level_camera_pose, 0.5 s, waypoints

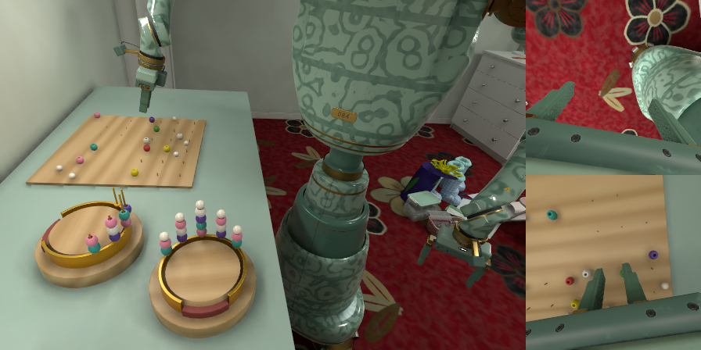R -319 364 833, -26 97 -3, -12 -1 99, 27. L 541 627 505, 1 100 0, -85 1 53, 110. Base. Camera 1282, 5 57 82, 100 -8 0
R420591458474597497488499599027 L635657376501600500415501553110 B500500500

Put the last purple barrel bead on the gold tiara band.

R416600478474597502506499600027
